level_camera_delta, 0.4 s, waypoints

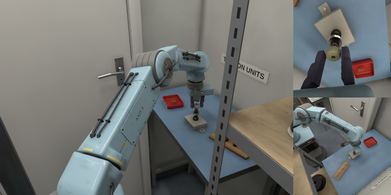R 183 503 815, -1 100 0, -100 -1 -10, 31. Camera 609, -2 49 87, 100 5 0

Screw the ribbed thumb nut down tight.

R507500489501398501500
